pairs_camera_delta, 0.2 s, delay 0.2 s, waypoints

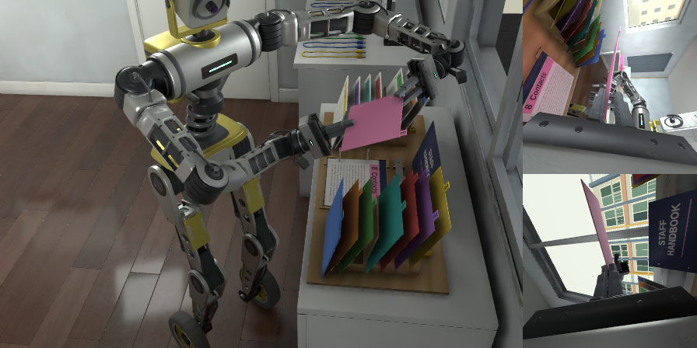R 228 -126 1444, 89 -28 -37, 44 76 48, 0. L 357 -195 1431, -73 61 -31, -44 -76 -47, 17. Base. Camera 1894, -5 -78 -62

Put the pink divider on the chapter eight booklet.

R: position x=-17 y=+40 z=+32 rotation rx=+0.1 ry=-7.4 rz=+7.0 grip=-1 | L: position x=+19 y=-33 z=+25 rotation rx=+1.2 ry=+4.3 rz=-3.2 | base forward=+0 left=+0 turn_left=+0.0
